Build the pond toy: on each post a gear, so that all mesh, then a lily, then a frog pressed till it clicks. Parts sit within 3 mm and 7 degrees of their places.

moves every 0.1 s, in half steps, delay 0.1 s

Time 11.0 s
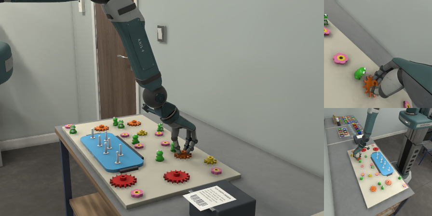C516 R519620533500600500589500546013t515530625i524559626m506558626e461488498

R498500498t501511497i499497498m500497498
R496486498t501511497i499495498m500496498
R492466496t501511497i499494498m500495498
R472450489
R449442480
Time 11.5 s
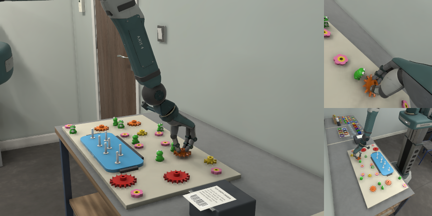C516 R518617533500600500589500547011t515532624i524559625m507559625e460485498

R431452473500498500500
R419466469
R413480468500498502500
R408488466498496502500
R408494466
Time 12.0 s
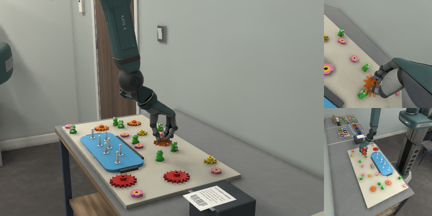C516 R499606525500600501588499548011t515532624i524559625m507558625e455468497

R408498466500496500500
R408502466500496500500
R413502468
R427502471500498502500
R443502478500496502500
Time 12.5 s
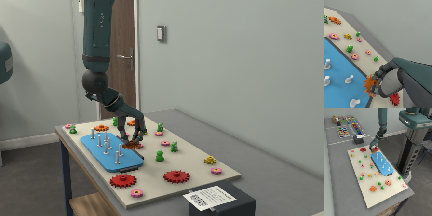C516 R474605516501600500586499551011t515532624i524559625m507558625e453464498

R465502487
R484502495
hold
hold
R500500500
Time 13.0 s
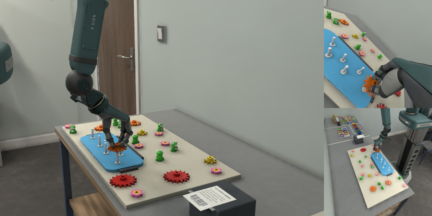C516 R465605512500600500585500552011t515532624i524559625m507558625e452465500

R500500500500500500500
hold
R498504500
R498510500
R498512500
R500514500
R500520500
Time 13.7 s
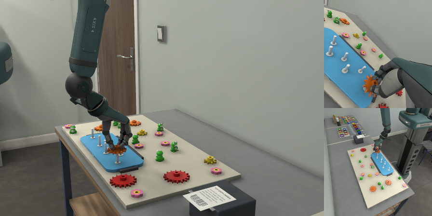C516 R465607512500600500585500552011t515532624i524559625m507558625e453467500

R500524498
R500526500
R500526500
R500522500
R500518500
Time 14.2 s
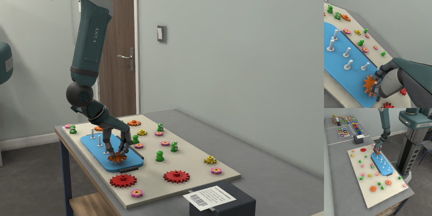C516 R465614512500600500585500552011t515532624i524559625m507558625e455474502

R500512500
R498510498
hold
hold
hold
R500500500t501508498i499496499m499496499
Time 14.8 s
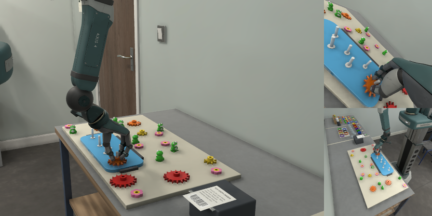C516 R465617512500600500585500552011t515533624i524559625m507559625e456477502

R500498500t500503500i500498500m500499500
R502496500t500499500i500501500m500501500
R502494498t500497500i500503500m500503500
R505492482500504500500t500495499i500505499m500505499
R510492460500512500500t500487499i500514499m500514499
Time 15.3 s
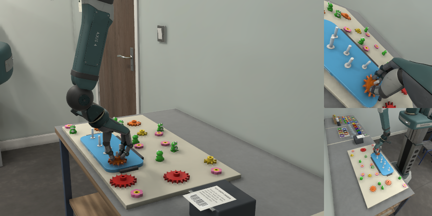C516 R465616512500600500586500552016t515530624i525562626m506561625e456476502

R517494431500520500500t500491500i500513499m500512500
R524496409500528500500i499509500
R524500407500530500500i499502500
R522502417500526500500i499499500
R516502443498518500500
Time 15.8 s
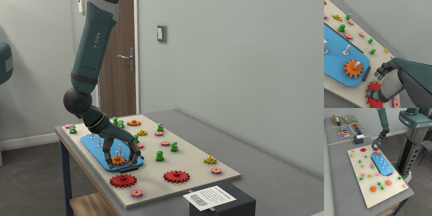C516 R471615492500600501595500531039t515520624i524575625m506573625e463476487

R509502468498508500500
R503502484
R502500494500502500500
hold
hold
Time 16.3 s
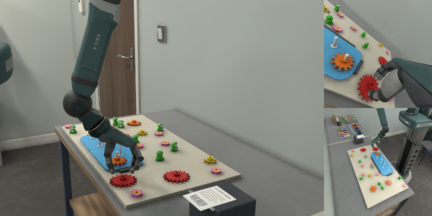C516 R472615486500600500597500525039t515520624i523574625m506573625e465476480

R502512500t500505500i500496500m500495500
R502524500
R502524500500500498500t500505500m500495500
R500518498t500504500i500497500m500495500
R500510500t500504500i500497500m500495500
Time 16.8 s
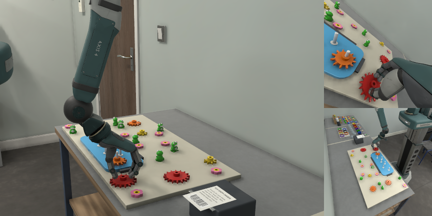C516 R473619486500600500597500525029t515525624i523570625m506568625e466481480

R498504500t500504500i500497500m500495500
R500502500t500504500i500497500m500495500
Rt500504500i500497500m500495500
Rt500504500i500497500m500495500
Rt500505500i500497501m500500499
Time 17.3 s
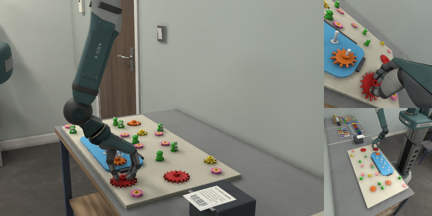C516 R473620486500600500597500525018t515530625i523565625m506561626e466482480

Rt500505500i500497501m500501500
Rt500503500i500495500
Rt500500499i500494500
Rt500504499i500498499m500498499
R500502500t501509498i500497499m500496499
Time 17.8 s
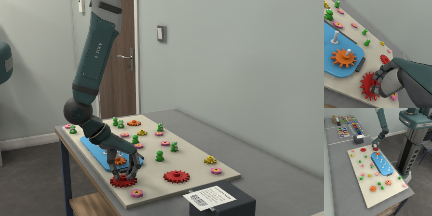C516 R473620486500600500597500525015t515531625i524560626m506562626e466482480

Rt501513497i499496498m500495498
Rt501513496i499495498
Ri499494498m500495498
hold
R500498500
R500486502500498500500
R498468508t501509498
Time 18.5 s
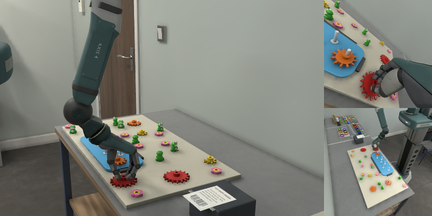C516 R472620486500600500597500525012t515534624i524561626m507561625e466482480

R495450524500492500500t501508498i499495498m499496498
R494440544500486500500i499495499
R491450566500480500500i499496499
R487466581500476500500m500497499
R484480591500474500500
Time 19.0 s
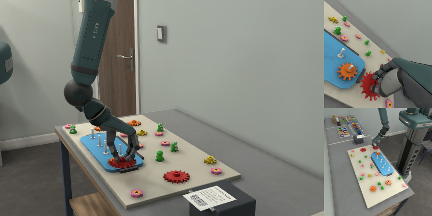C516 R471608495501600500594499535012t515533625i524561626m506560625e460469487

R484490595500474500500
R484496597500474500500t502510497i499495498m500496498
R484498593500476500500t502511497i499494498
R485500577500480500500t502512497m500495498
R489500559500486500500
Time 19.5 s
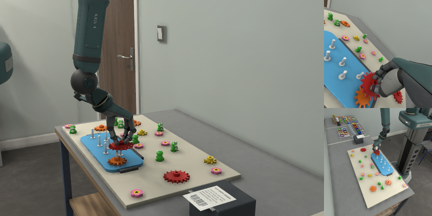C516 R467605519501600500582500557012t516533624i524561625m506560625e450464503

R494502536502492500500t501510497m500496498
R497502518t500508498i499495499m500497499
hold
hold
hold
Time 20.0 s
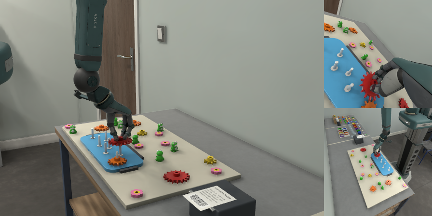C516 R466606528501600500578499562012t516533625i524561626m507560625e447465508

R498504500
R496508502500500502500
R498512502
R500514500498498500500
R500518500494490496500
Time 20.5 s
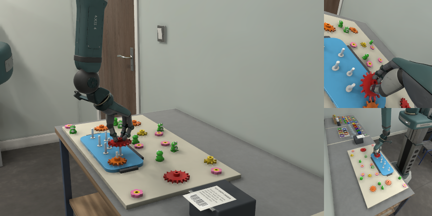C516 R465607528500600500578500562012t515533625i524561626m507560625e447466508

R498524500492482492500
R498526502490480490500
R498526502490480492500
R498522502494488494500
R500518502
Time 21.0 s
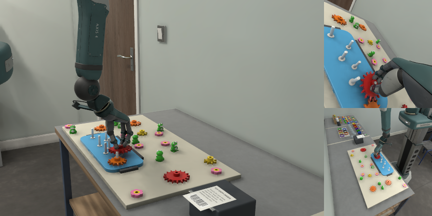C516 R465613528506600493568501573013t515533625i524561626m507560625e448472511

R500514500
R500510500t502511497i499495498
Rt502509498
Rt502510497
Rt502511497
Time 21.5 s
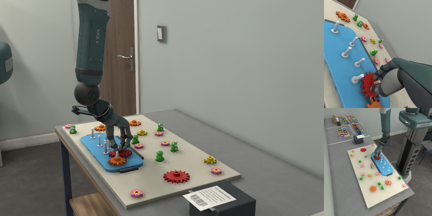C516 R465616528508599492567501574012t515533625i524561625m507560625e449476511

Rt502512496m499496498
Rt502509498i499496499
Rt501503500i500498500m500499500
R500500500t500499500i500501500m501501500
R500498500t500497500i500504500m501504500
R502494500500502502500t500495500i500505500m500505500
R518486497504512504500t501486499i500513500m500513500
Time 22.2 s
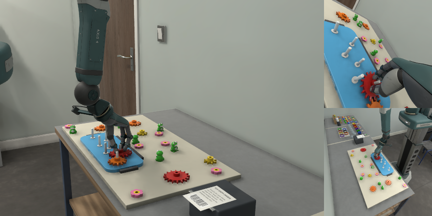C516 R465616528508599492567501574016t514531625i524562625m507562625e449475511

R540478494508524506500t501490499i500509500m500510500
R570480491510530508500
R594486488508530506500t500499500
R608490487506528504500
R609494485504524502500
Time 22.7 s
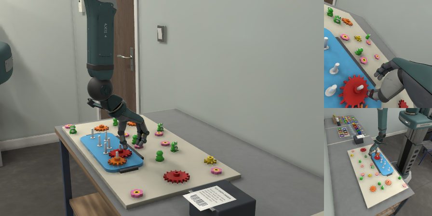C516 R479612527501600498581500559038t515520624i524573626m507574625e452471504

R611496483502518500500
R613498485500514500500
R611500485500512500500
R609502483500512500500
R609502485500512498500
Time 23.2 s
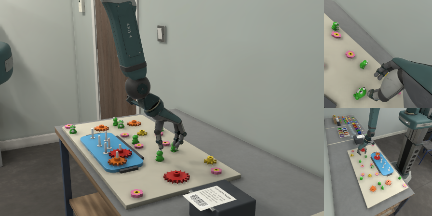C516 R509611524499600500590501544038t515520625i524573626m507574625e459475495

R607504485500510498500
R597508486500508498500
R584512488500506498500
R556514492500504498500
R528512495
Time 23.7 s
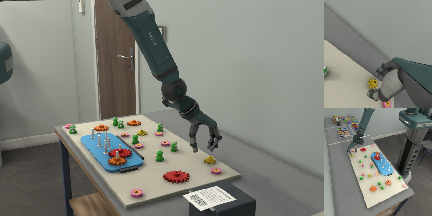C516 R536613521499600500593501536038t515520625i524573626m507574625e465488489

R508506498
hold
hold
R502514500502502500500t500506500i500495500m499495500
R504524500
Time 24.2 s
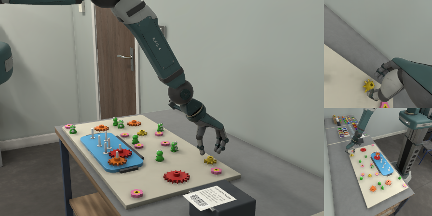C516 R540615521500600500593500535038t515520625i524573626m507574625e465491489

R502524500t500505500i500495500m500495500
R500518500t500505500i500494500m500495500
R498510500t500504500i500495500m500495500
R500504500t500505500i500494500m500495500
Rt500504500i500494500m500495500
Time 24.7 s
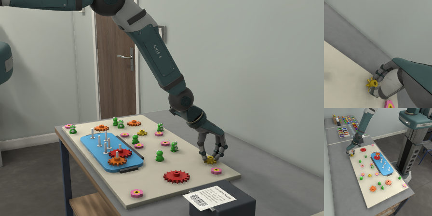C516 R540620521500600500594500535022t516528625i524565626m506566625e466496489

Rt500504500i500494500m500495500
Rt499500500m500495500
Ri500499500m500495500
Rt500504499i500497499m500499499
Rt501509498i499496499m500499499
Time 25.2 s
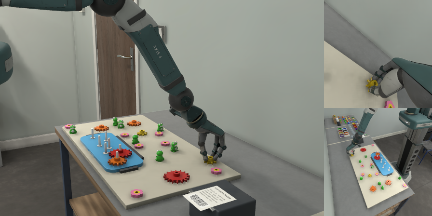C516 R540620521500600500594500535015t515529625i524559626m506559626e466497489

R498498498t501511497i499495498m500498498
R496482500
R488462503500498500500
R462446506500496500500i499494498m500497499
R436442509500494500500
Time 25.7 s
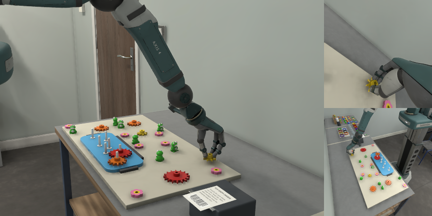C516 R539616521500600500594500535012t515532624i524559626m506559625e465492489

R414454512500492500500t501509498m500496499
R403470514500490502500t501510497i499493498
R399482514500490502500t501511497m499495498
R395490517500488502500
R391496517500488502500i498493498
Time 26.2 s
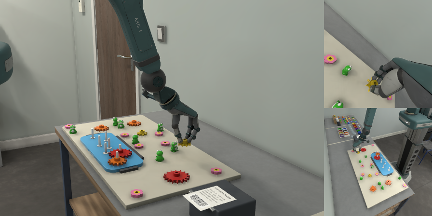C516 R516605523501600500591499542012t515532624i525559626m506559625e459472493

R391500519500486502500
R393500519500486502500
R391500519500484502500
R391500519500484500500
R393502517500482500500
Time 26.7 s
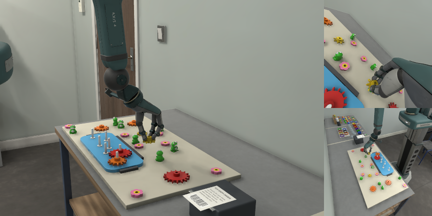C516 R487605527500600500584500553011t515532624i524558626m506559625e452465501

R395502517500482502500
R397502518500480502500
R409502516500482500500
R426502513500484502500
R454502510500490502500
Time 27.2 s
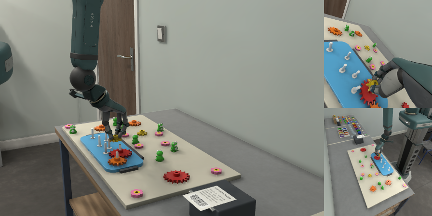C516 R459605531501600500574499567011t515532624i524558626m506559625e443464511

R476502505
hold
hold
hold
hold
R500504502500498500500
